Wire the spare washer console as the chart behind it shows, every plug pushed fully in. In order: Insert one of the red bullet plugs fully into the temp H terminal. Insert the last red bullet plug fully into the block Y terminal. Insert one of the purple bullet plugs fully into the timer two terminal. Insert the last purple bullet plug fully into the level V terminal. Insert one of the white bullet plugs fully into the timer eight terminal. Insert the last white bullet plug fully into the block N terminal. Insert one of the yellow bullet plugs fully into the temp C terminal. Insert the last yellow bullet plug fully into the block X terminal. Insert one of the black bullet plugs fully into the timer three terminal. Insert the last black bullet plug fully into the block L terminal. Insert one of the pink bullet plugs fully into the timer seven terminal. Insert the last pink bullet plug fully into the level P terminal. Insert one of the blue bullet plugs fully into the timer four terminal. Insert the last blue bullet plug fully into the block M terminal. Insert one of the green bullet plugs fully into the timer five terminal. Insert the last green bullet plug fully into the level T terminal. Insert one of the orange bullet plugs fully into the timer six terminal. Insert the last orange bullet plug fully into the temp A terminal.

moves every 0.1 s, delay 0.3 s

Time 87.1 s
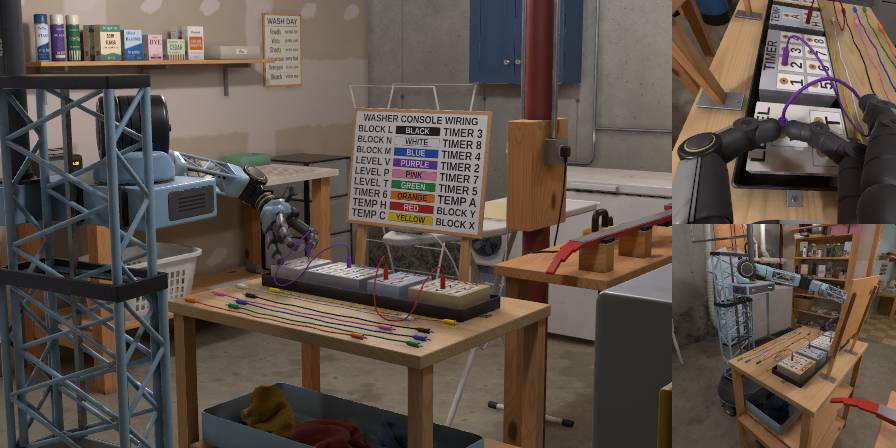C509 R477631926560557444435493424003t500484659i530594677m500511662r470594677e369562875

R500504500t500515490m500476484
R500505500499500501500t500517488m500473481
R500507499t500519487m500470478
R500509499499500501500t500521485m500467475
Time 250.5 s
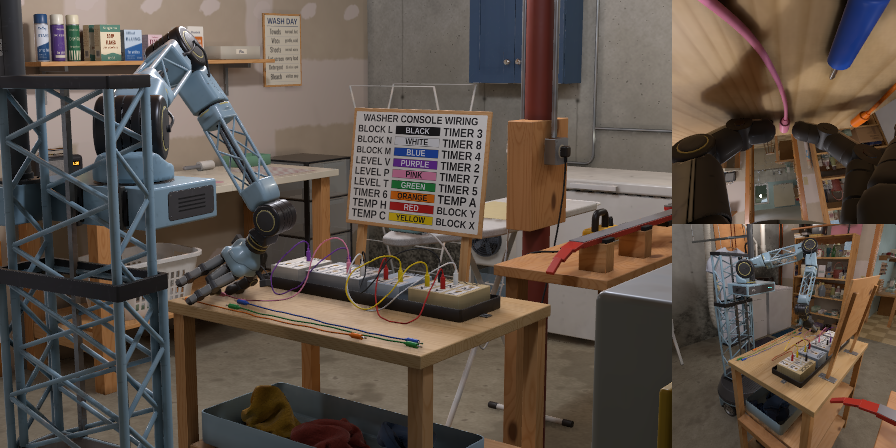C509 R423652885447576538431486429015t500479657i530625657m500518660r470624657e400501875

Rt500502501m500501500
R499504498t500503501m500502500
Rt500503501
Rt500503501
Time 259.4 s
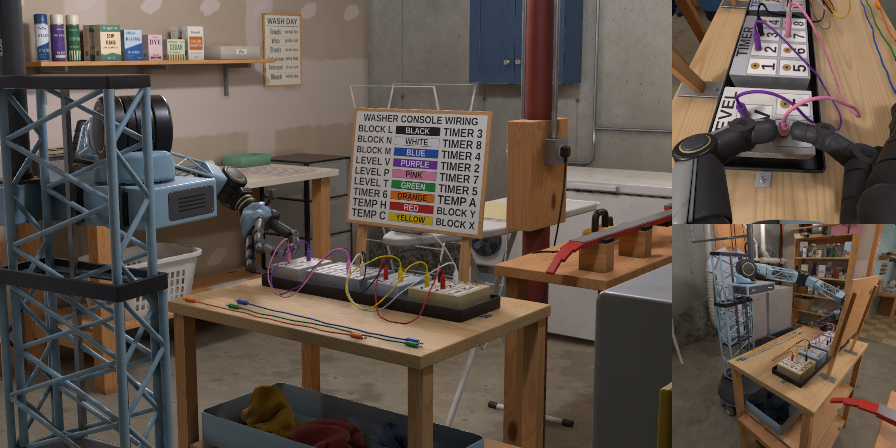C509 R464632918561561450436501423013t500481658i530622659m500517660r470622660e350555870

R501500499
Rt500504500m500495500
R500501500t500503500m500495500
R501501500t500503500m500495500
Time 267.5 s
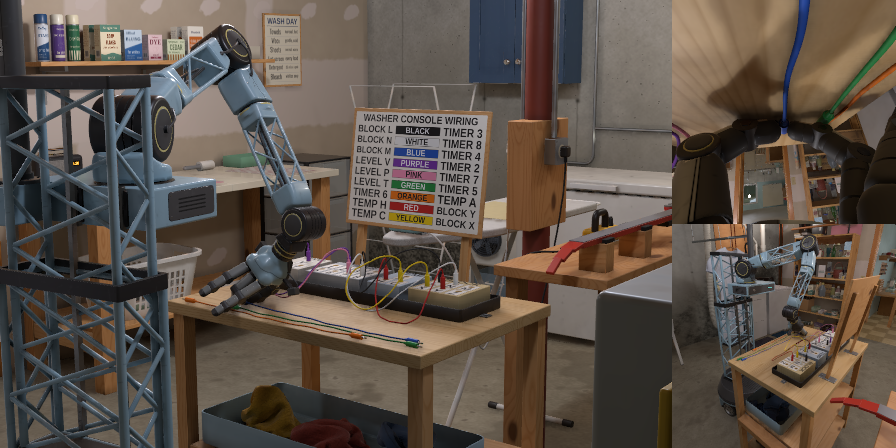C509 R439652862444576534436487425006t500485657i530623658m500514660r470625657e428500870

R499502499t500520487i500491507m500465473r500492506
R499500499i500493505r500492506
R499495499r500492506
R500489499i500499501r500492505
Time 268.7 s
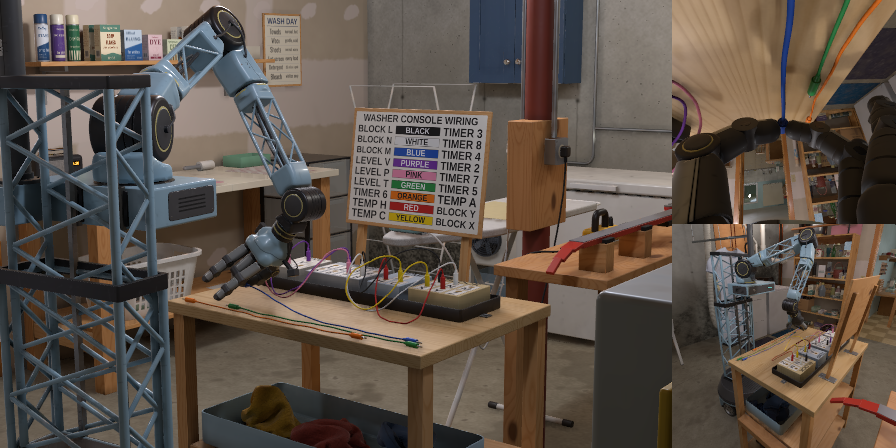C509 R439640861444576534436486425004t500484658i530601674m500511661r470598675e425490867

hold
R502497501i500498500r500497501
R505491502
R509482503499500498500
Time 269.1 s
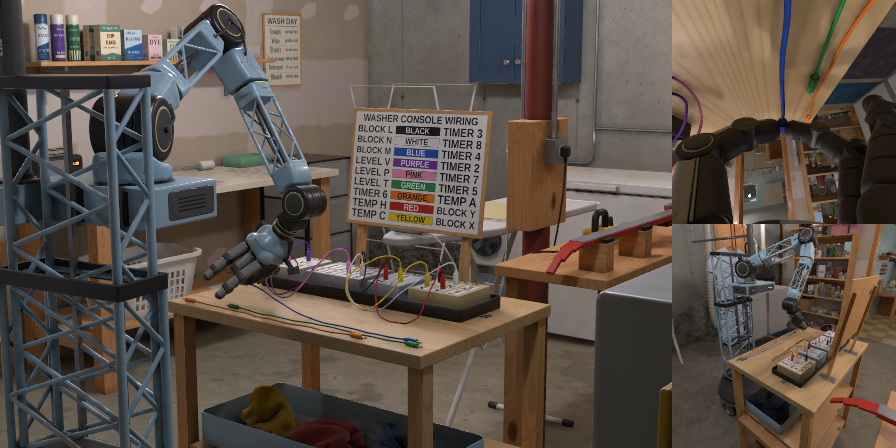C509 R440639861444576534436486425004t500484658i530598675m500511661r470597676e425488867

R513474504496499494500i500498501
R515467506494497490500
R517462508492497487500t500511493m500481486e453461487
R520461508490497485500t500513492m500477484
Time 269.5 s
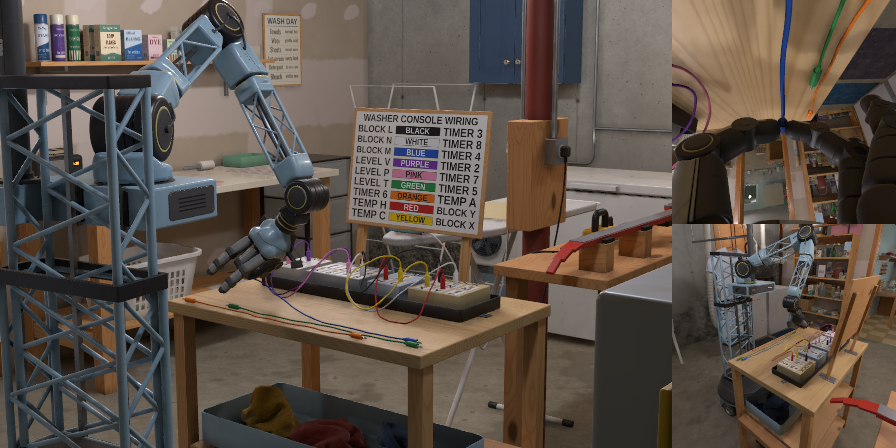C509 R442636861445576533436486425004t500484658i530596675m500511661r470594676e424485866

R522462509489496484500t500515491m500474481
R525465510489496483500t500517489m500471478
R529470511489496483500t500519487m500469474
R533476513490497483500t500521485m500466471
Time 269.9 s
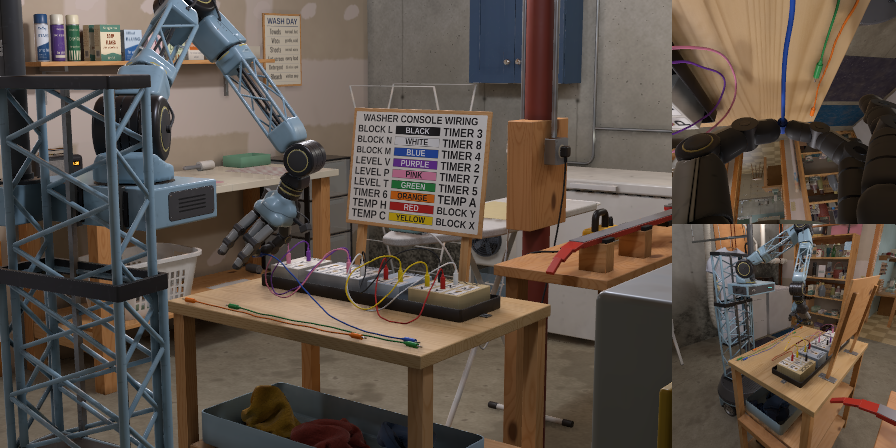C509 R450620864459589521436489424004t500484658i530595676m500511661r470594676e409471861

R537482514490496483500e466512506
R539488515489496483500t500523485m500465471
R540494515489496483500
R541498515489497483500
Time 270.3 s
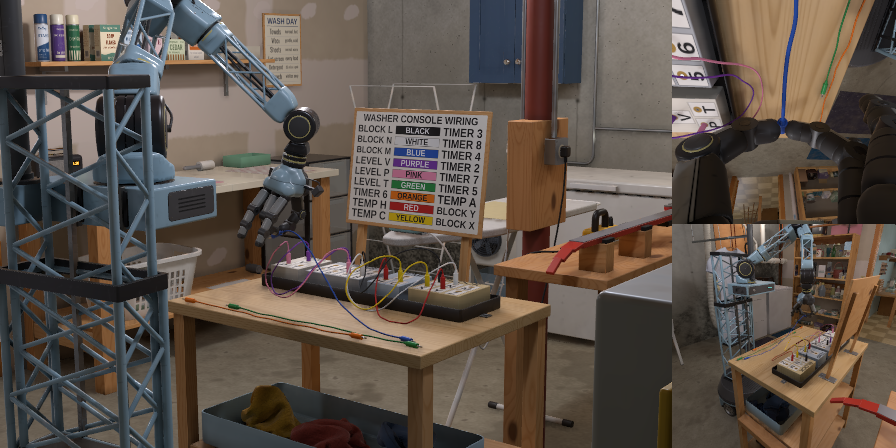C509 R462609868479598507438492422004t500484658i530595676m500511661r470594676e392464857

R541501514490497483500m500464469
R541501514490496483500
R540501515490496483500
R541501515489496483500
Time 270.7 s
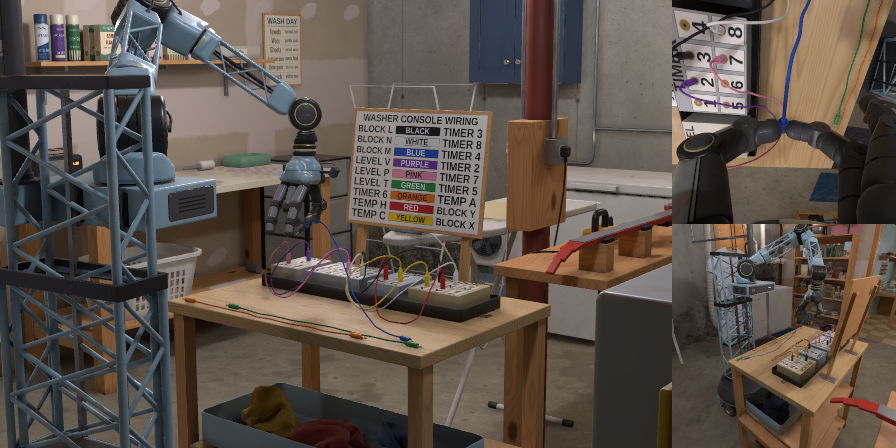C509 R479606873500600491441493420004t500485658i530595676m500512662r470594676e383474863

R541502514490496483500
R541502514490496483500
R541503514490496483500
R540506514490496482500
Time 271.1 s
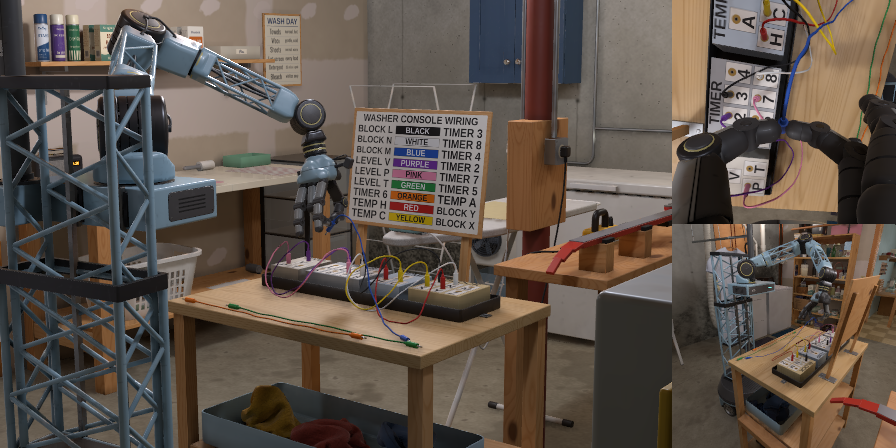C509 R496607878522595478443494418004t500485658i530595676m500512662r470594676e378490870

R539512514490496482500
R534520512490496483500e498564509
R527527509490497484500e499564506
R520533506491497486500
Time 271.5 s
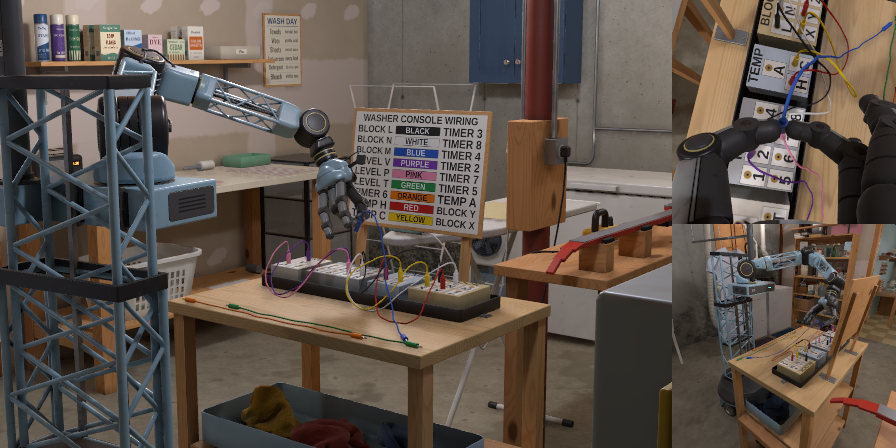C509 R512608883544584467446495416004t500485658i530595676m500512662r470594676e376511876

R511533504493497487500
R506530502494497490500
R502522501497498494500m500463470
R501514500t500520487i500497501m500467475r500497501
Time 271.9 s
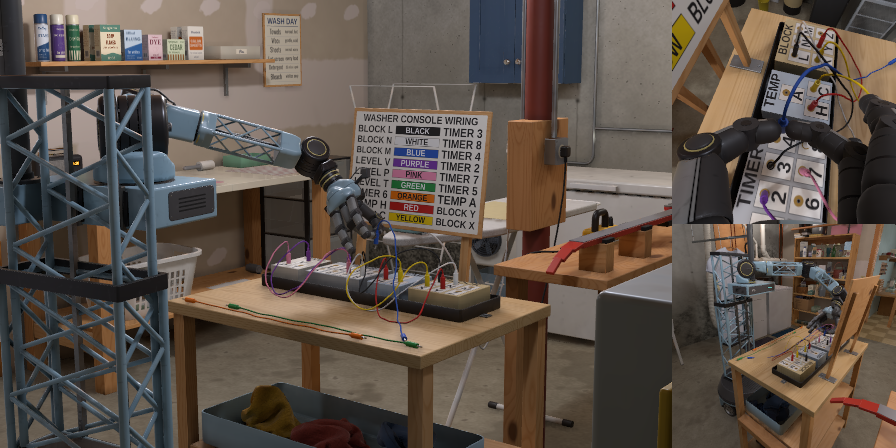C509 R523618886560568459448494415004t500485658i530594676m500512662r470594676e376536879

R501506499t500517490i500493503m500471480r500493503
Rt500514492i500492503m500476484r500493503
Rt500512493i500497501m500479486r500497501
Ri500502499r500501499
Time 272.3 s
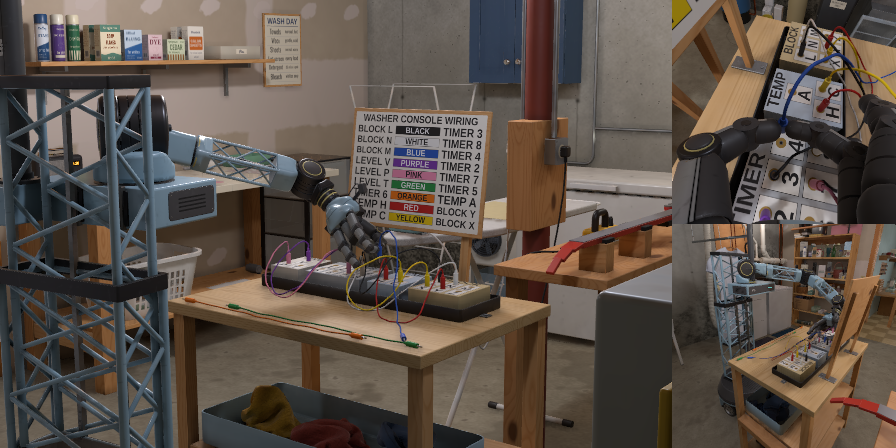C509 R524626887566562457450494414003t500485658i530593677m500511662r470593677e374551878

R500500500i500505498r500504498
R497503502499500499500
R492507505499500497500
R492510505i500502499r500502500
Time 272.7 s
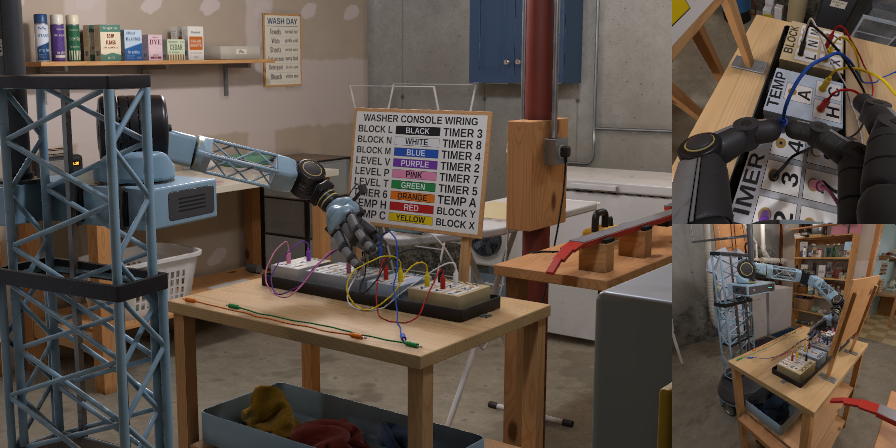C509 R524626887566562457450494414003t500485659i530589678m500511663r470590678e374551878

R495510502
R499508500
R500507500t500514491i500501500m500476484
R500505500t500516490i500501500m500473481
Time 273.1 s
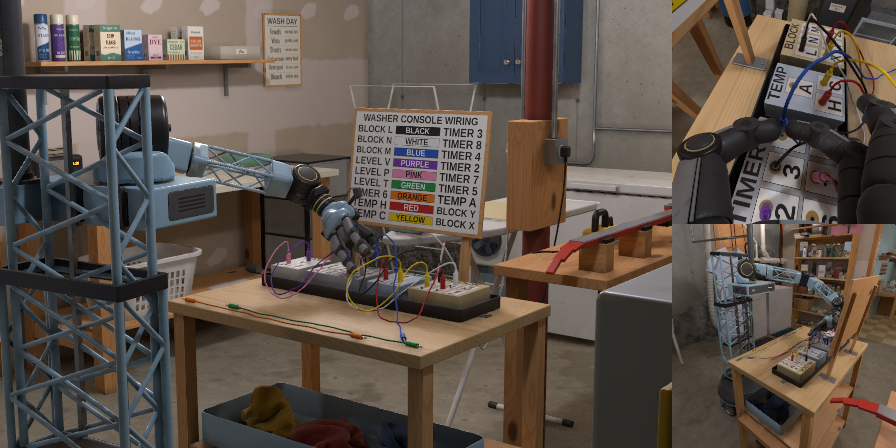C509 R521628888568560457450495414003t500485659i530593677m500511663r470594676e372555877

R500505499t500518488m500470478
R500504499t500520486m500467474
R500504499t500522484m500464470
R500505499500500499500t500524483m500463468
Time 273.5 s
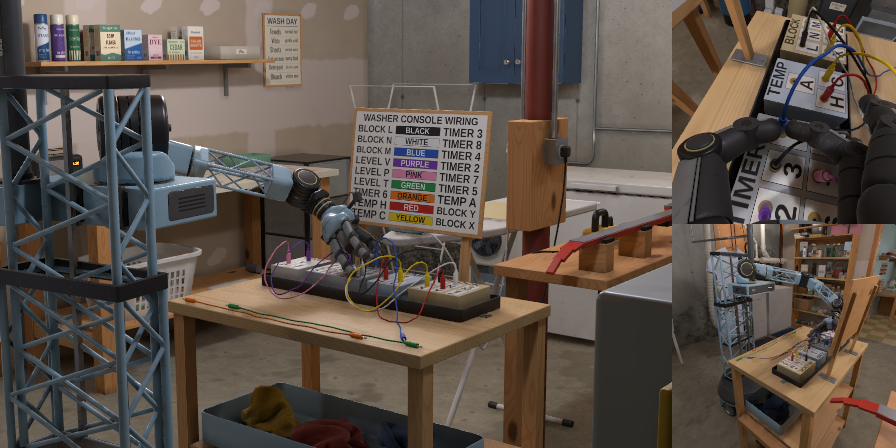C509 R521631888567560457450494414003t500485659i530594676m500511663r470595677e372557876

R500506499500500500500
R501507499500500500500
R501507499500500500500m500462468
R500509499
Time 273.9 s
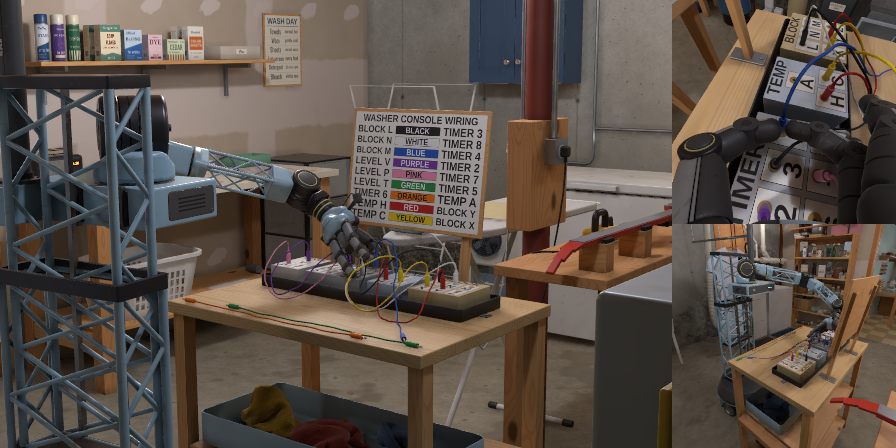C509 R521631888567560456450493414003t500485659i530595676m500511663r470594677e372557876

R500511498500500499500
R500511498
hold
hold
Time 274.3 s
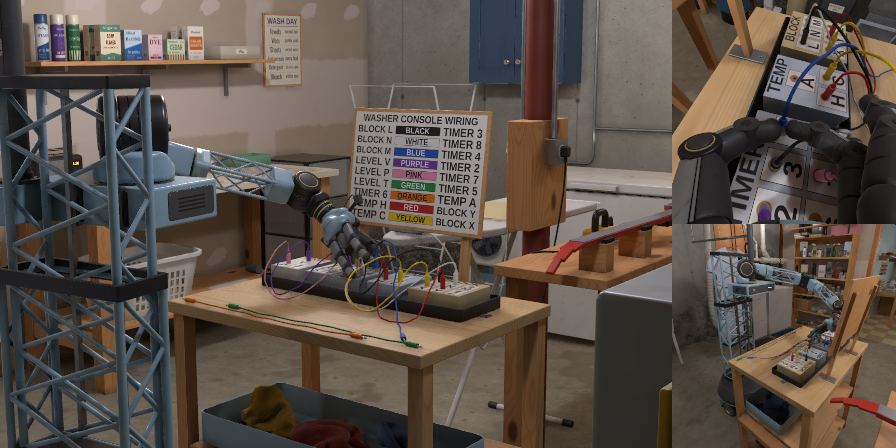C509 R521633888567560455450490414003t500485659i530594676m500511663r470595677e373558877

R500507498
R500505498t500520486i500505498m500467473r500504498
R500503498t500509493i500517491m500483487r500510496
R500500498t500498498i500517491m500501495r500519489
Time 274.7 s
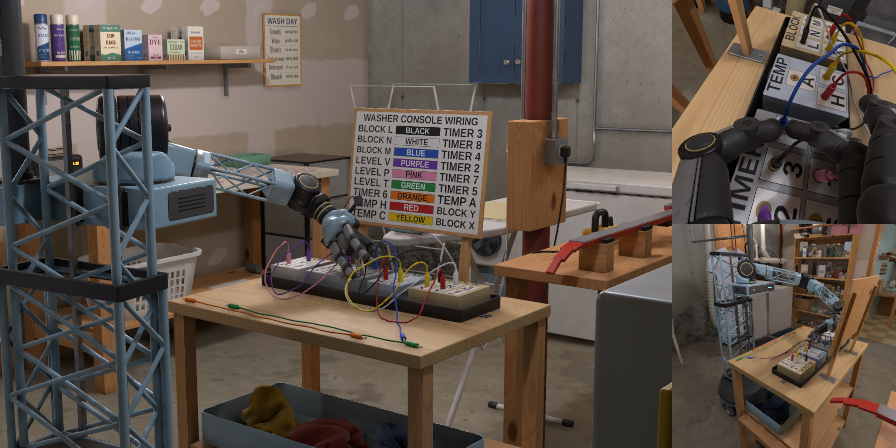C509 R521633889566559454450488414003t500485659i530594676m500512663r470595677e374559876

R501495497t500496499i500525483m500506497r500526482
R503490496t500495500m500507498r500523482
R504487496t500496500i500510492
R505490495t500502500i500504496m500498500r500506495
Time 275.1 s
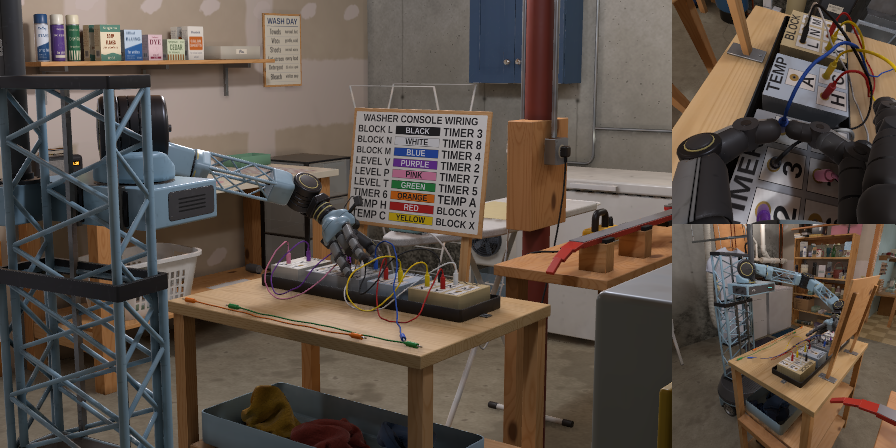C509 R521633888566559455450490414004t500484658i530610669m500512660r470607670e373559876

R504495496t500506500r500500499
Rr500498502
Rt500505500m500496500r500499501
R500501500t500504500m500496501
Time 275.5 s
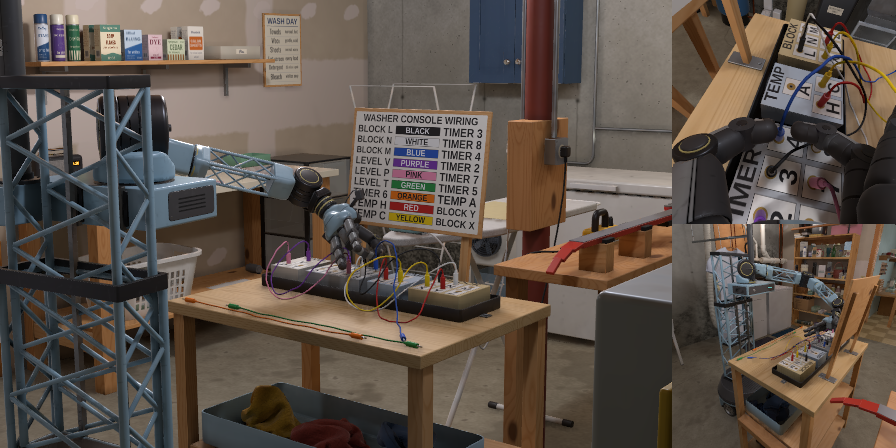C509 R523629886567559455450491414011t500482658i530622659m500516660r470627655e373556877

Rt500503500m500496501
R500502500t500501500m500495500
R501502500t500499500m500494500
R501503499
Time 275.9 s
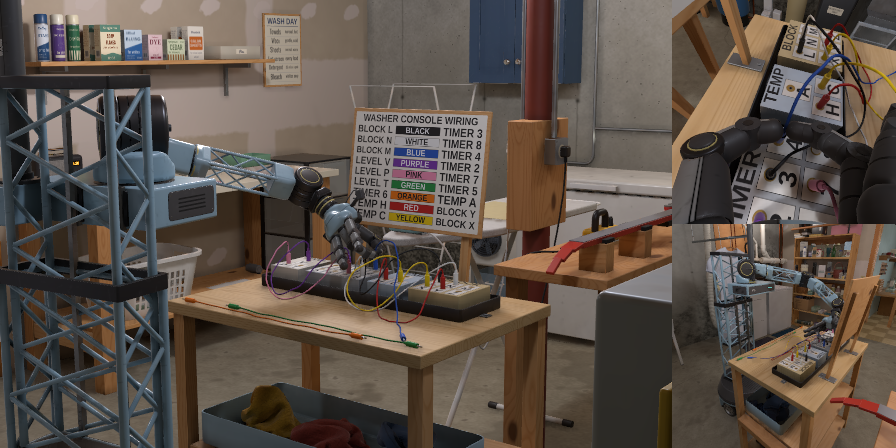C509 R523629886567559455450491414001t500487658i530621661m500512660r470625657e373556877

R502505498t500508495i500502498m500487492r500497502
R502507498t500512493i500499500m500485489r500495505
R503508498t500511494i500498501m500487491r500493506
R502509499t500508496m500490494r500492506
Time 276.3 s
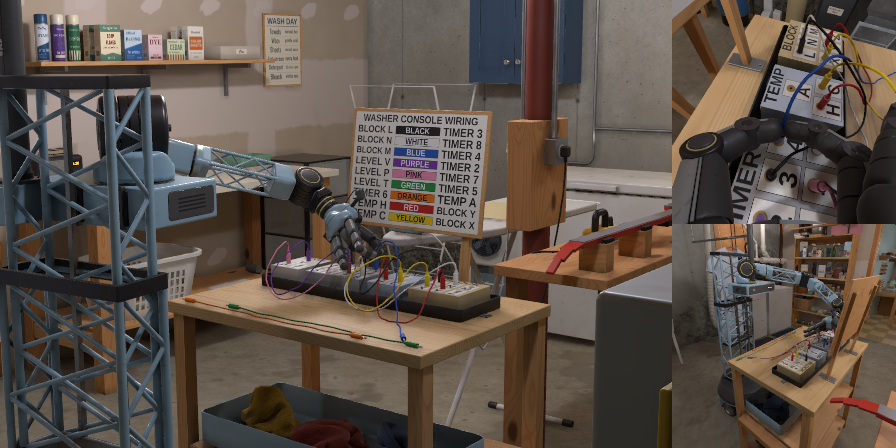C509 R523629886567559455450491414000t500486659i530621661m500509661r470625657e373556877

R501510499t500505498i500502498m500493497r500495504
R500512499r500496503
R500513499t500506498m500491496
R500515499
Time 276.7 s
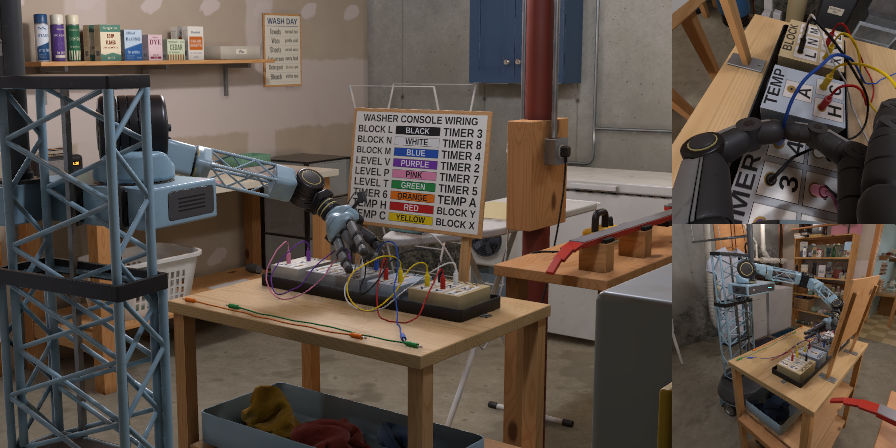C509 R524630886567559455450492414000t500488657i530613666m500509659r470616664e374557877

Rt500507497m500489495r500498501
hold
hold
R500508498t500508497i500505496m500487494r500499501
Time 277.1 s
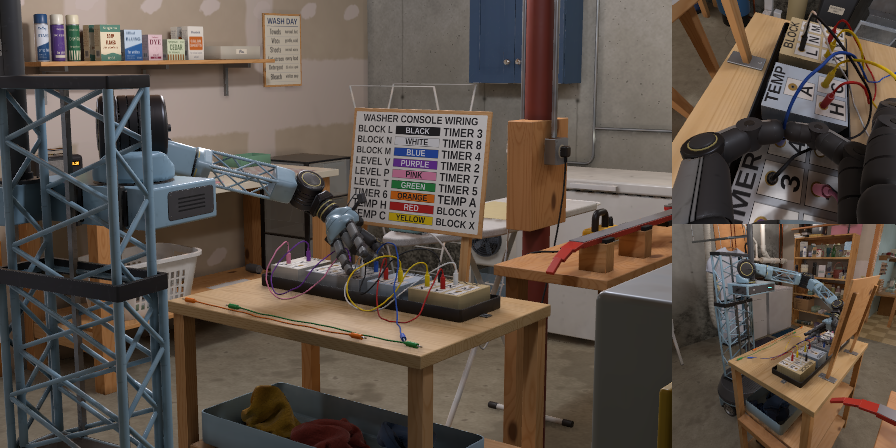C509 R524631886567559456450492414000t500488656i530613667m500509658r470614665e374558877

R500505498
R500503498t500503499m500493497r500502498
R501501498t500495500i500505496m500503500r500508494
R501499498t500490502i500512490m500511502r500512491
R500498498t500489502m500512502
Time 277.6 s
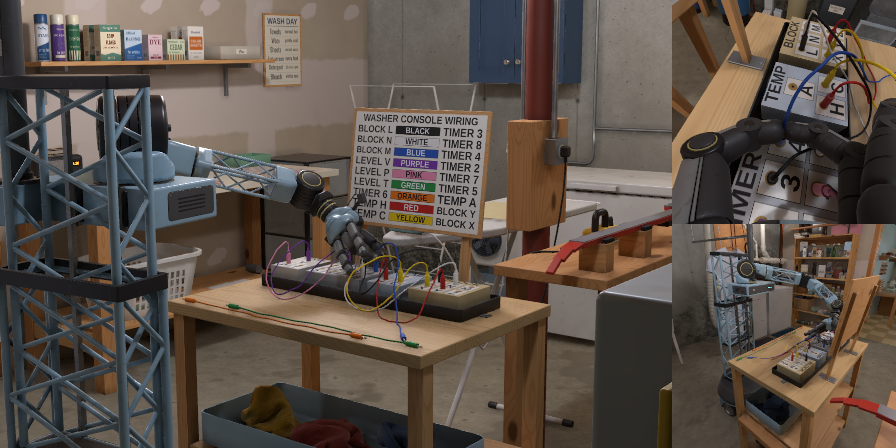C509 R524631886567559456450492414000t500488656i530613667m500509658r470613666e374557877

R496494501t500491502i500509492m500511502
R491490505t500495500r500502498
R485482505t500499500
R483475500m500500499
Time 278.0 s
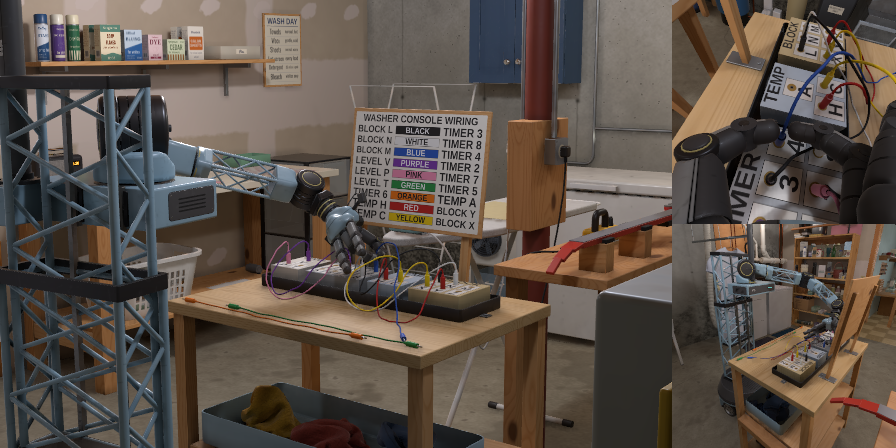C509 R524631886567559455450491414012t500481658i530621660m500517660r470623659e374557877

R487468485m500498499
R495467468500501500500
R502471456501503501500m500499500
R505478450502506503500
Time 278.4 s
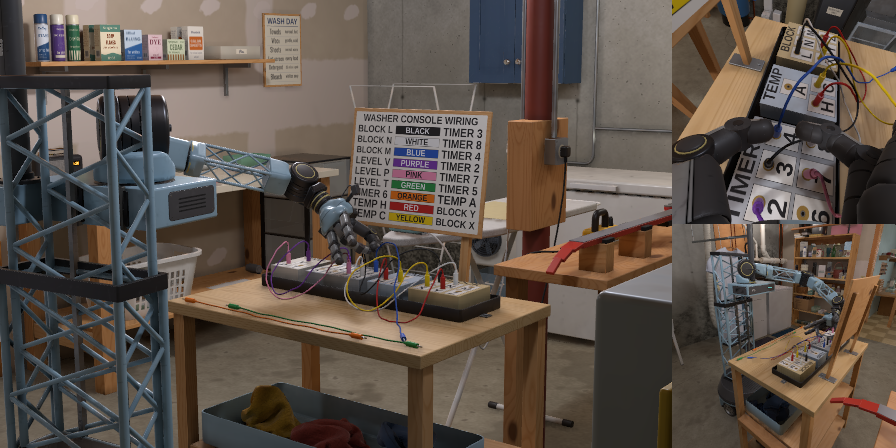C509 R519624887567559455450491414022t500477658i530624657m500522660r470624657e369553876

R507487448504509504500
R508494447505511504500
R508499446505511505500
R507502446505511505500e529473505
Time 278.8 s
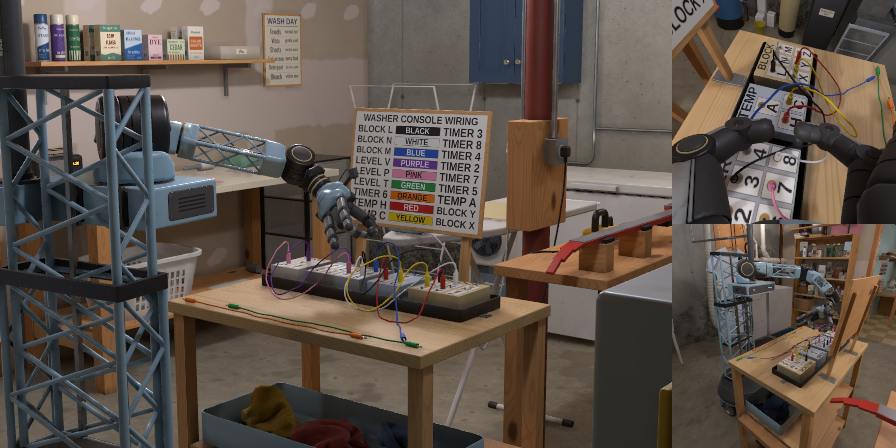C509 R518613872565561454448492415020t500477658i530624657m500521660r470625657e365542876

R507503445505512505500e532471504
R507505446505512505500e536473503
R507506446505511506500e538477502
R508503446505511505500e541476501
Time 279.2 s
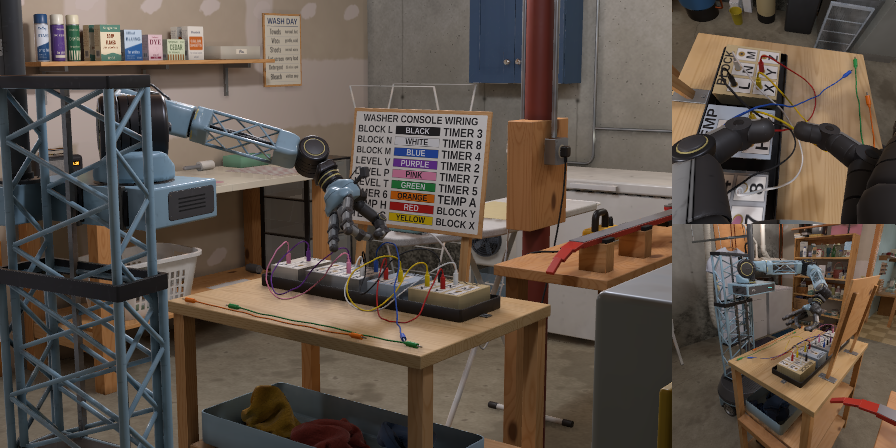C509 R521612850554568451436494423020t500477658i530624657m500521660r470625657e373530878

R507506445505512505500
R507509447505512505500
R507514448505511506500
R507519450505511505500
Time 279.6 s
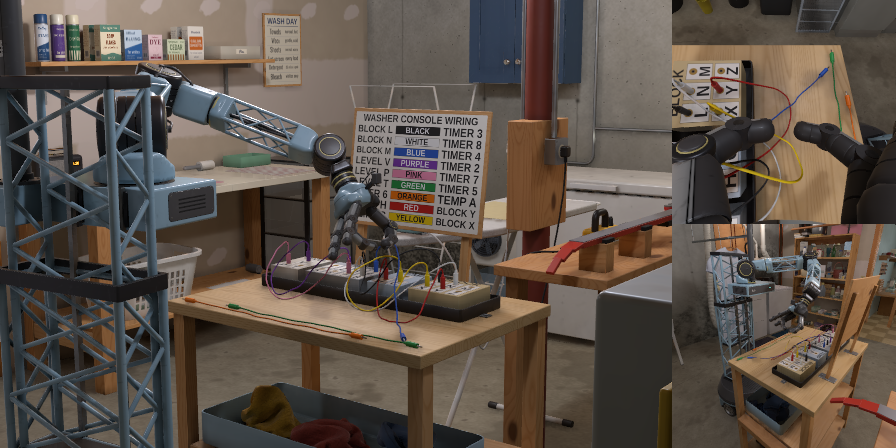C509 R523614828541575449425495434020t500477658i530624657m500521660r470625657e388520879

R507524454505511505500
R505528460505511505500
R504526468504510505500
R503523475503507504500
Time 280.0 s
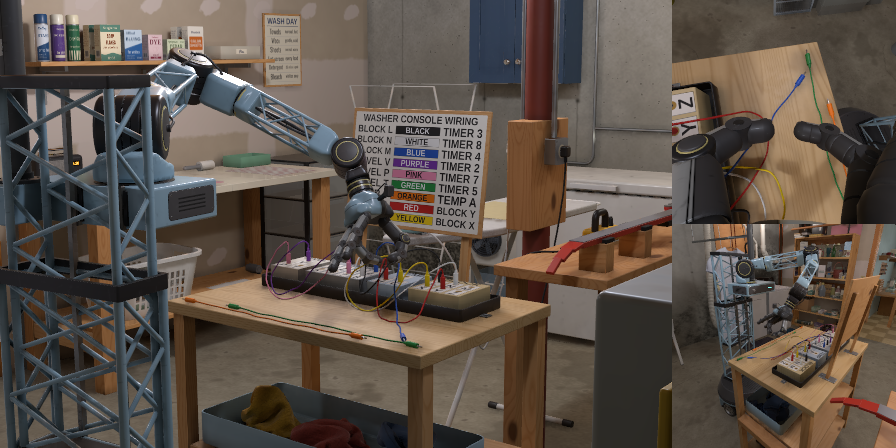C509 R525618810529581449417494444020t500477658i530624657m500521660r470625657e408513877

R502517485502504502500
R501510491
R500504497
R500501499
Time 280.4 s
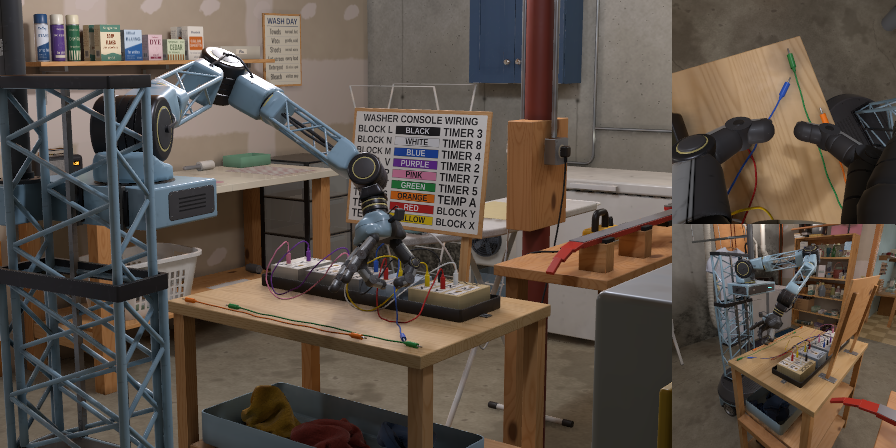C509 R527630794515586451410491457020t500477658i530624657m500521660r470625657e427513874

hold
hold
R502504495498503500500
R504509491494507500500
R506513488491511500500
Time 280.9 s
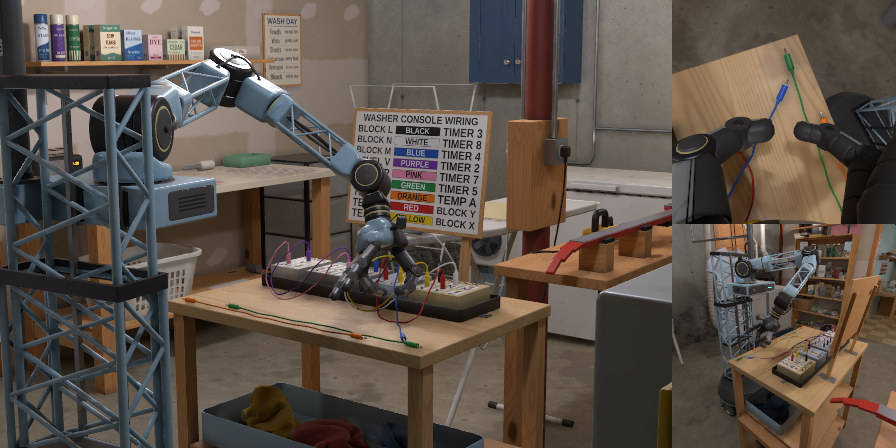C509 R527633792514586451410491458020t500477658i530624657m500521660r470625657e430514873

R506513489489513499500
R506512488488514499500
R506512489487515499500
R507513489487515500500
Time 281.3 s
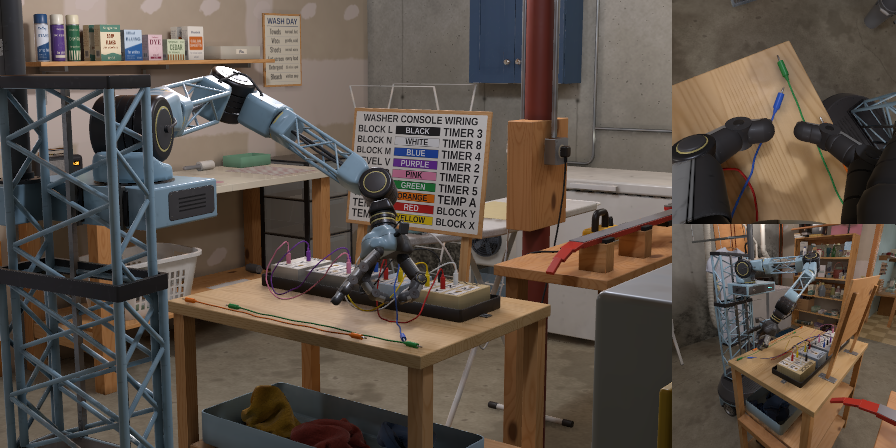C509 R529636788508582443406488469020t500477658i530624657m500521660r470625657e431525875

R506514489488514500500
R505514489488514500500
R505515490488514499500
R505516492490512499500
